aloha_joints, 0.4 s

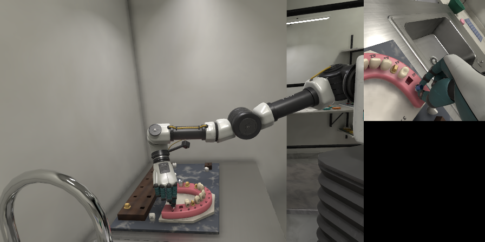R joints 66 12 28 42 -100 -97, 597 -250 74, 1 2 -100, -3 100 2, 0, tips 12 37 124, 17 57 125, 7 45 70, -10 42 62, -22 41 56. Torso joints 442. Base. Camera 663 427 486, -18 -96 -19, -98 20 -9
[1.145, 0.204, 0.488, 0.741, -1.746, -1.702, 0.00, 0.012, 0.037, 0.124, 0.017, 0.057, 0.125, 0.007, 0.045, 0.070, -0.010, 0.042, 0.062, -0.022, 0.041, 0.056, 0.442, 0.000, 0.000, 0.000]

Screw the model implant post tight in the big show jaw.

[1.143, 0.204, 0.491, 0.742, -1.748, -1.700, 0.07, 0.016, 0.031, 0.123, 0.015, 0.062, 0.125, 0.007, 0.045, 0.069, -0.010, 0.042, 0.061, -0.022, 0.041, 0.056, 0.442, 0.000, 0.000, 0.000]
